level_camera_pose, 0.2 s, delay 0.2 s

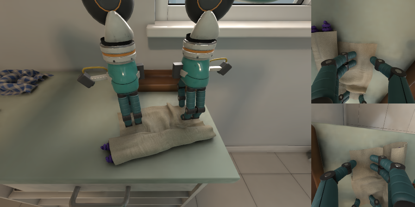R 83 232 237, 0 100 -3, 16 -3 -99, 31, tips 0 -24 145, 12 24 147, -12 24 146. L -65 232 215, 1 100 -4, -30 4 95, 32, tips 0 25 145, 12 -24 147, -12 -24 147. Base. Head 0 42. Camera 1050, 0 67 74, 100 0 0
R521558309500600497516497401031t500500500i500500500m500500500 L484558304501600496470504595032t500500500i500500500m500500500 B500500500 E500500

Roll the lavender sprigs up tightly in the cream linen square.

R521559309501600496516496401018t500511497i500491497m500492498 L484559304501600495470505595018t500490497i500508497m500509497
